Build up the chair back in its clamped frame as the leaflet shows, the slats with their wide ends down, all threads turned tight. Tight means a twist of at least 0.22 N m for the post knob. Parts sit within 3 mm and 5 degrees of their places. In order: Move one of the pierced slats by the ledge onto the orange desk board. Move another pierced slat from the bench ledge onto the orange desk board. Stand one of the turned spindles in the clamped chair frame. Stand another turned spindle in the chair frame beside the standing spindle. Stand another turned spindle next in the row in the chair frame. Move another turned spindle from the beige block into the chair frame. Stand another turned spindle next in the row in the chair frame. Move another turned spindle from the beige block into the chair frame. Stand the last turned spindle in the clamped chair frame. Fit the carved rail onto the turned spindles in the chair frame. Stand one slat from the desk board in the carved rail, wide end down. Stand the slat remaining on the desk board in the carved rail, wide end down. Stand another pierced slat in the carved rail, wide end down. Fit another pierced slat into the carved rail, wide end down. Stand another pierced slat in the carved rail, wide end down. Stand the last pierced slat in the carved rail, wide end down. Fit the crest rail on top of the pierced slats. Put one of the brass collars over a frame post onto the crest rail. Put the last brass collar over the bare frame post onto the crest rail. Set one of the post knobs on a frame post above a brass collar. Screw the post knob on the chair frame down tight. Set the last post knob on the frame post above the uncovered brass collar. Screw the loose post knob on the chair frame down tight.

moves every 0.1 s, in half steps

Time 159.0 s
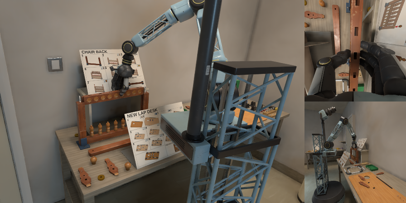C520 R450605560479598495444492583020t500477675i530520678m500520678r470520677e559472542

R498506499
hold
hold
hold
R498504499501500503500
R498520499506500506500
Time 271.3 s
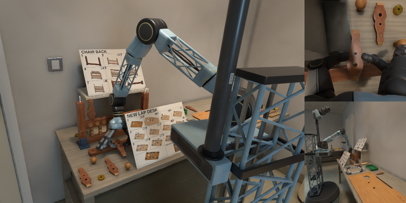C520 R459673511513592462412493453032t500471658i530618663m500527661r470623659e497509503

hold
Ri500504497
hold
R498496499
R490480503501502496500
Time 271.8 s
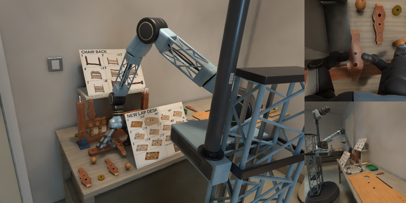C520 R459672511514591462412494453032t500471658i530620662m500527661r470623659e497509503

R481460510503504492500
R470444517505506487500
R463432520505508481500e481492453
R467416514508508473500
R480402503512508468500
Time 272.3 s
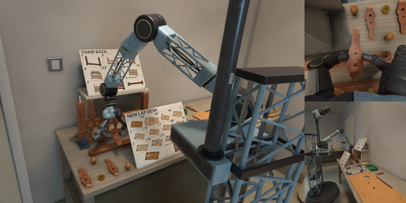C520 R451656515525590465409509459032t500471658i530620661m500527661r470623659e494505493

R495396492514504467500
R503396480512498468500
R503398467508488471500e495478437
R501400458503482474500e497478439
R508404450501484481500e511468451
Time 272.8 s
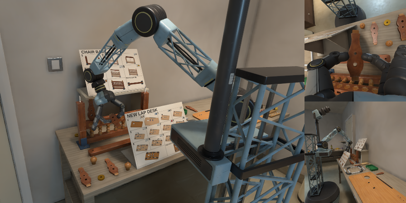C520 R451628508549584476417536457032t500471658i530620661m500527661r470623659e494497476

R522408453498488489500e531452460
R551420470496492494500e546444474
R576436491495494496500
R592446510496496499500
R597448520495498502500
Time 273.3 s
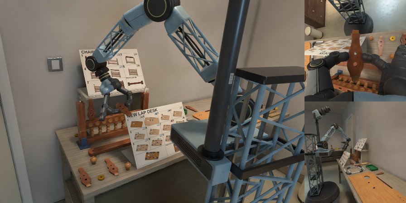C520 R466608503554581478422538450032t500471658i530620661m500527661r470623659e508482470

R595452530494500506500
R592462544493500508500e570452513
R588482557491496507500e553468519
R587498566492494505500e537484526
R585504571493494502500
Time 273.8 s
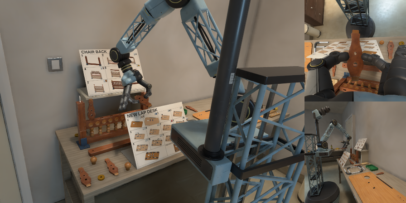C520 R490600515549583473421529446032t500471658i530620661m500527661r470623659e525470474

R585504569493492502500
R585506569493492502500
R585506569493492502500
R583506571492492504500
R584506569494492504500e519500530
